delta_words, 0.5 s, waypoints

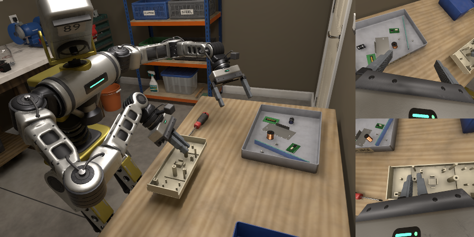R -29 521 683, 65 75 -14, -22 0 -98, 12. L 169 465 878, 28 71 -65, -92 0 -39, 110. Base. Camera 622, -5 51 86, 100 10 0

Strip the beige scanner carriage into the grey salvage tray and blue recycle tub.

R right 31 up 27 near 76 tipaway 0 close 12 L right 0 tipaway 0 B500500500
